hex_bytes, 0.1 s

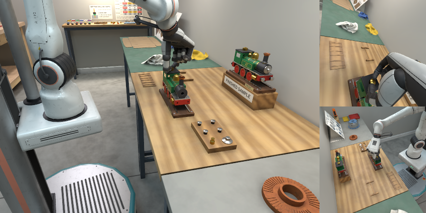R 56 289 845, -2 100 0, 54 1 84, 5, tips 24 47 154, 25 84 156, 9 62 90, -14 58 81, -31 59 73. Base. Camera 1260, 0 48 88, 100 -1 0

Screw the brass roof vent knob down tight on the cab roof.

80C7F97FE803803935FFF800800800800800800800800800800800800800800800800800800
